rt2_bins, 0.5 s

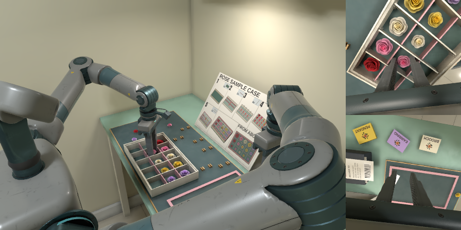R 627 -256 173, 1 0 -100, -99 13 0, 34. L 498 229 45, 0 0 -100, -80 -60 0, 32. Base. Camera 76 -581 727, 48 73 -49, 82 -57 -5

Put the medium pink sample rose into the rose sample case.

0 128 128 128 128 128 128 188 128 128 122 129 127 127 171 128 128 128
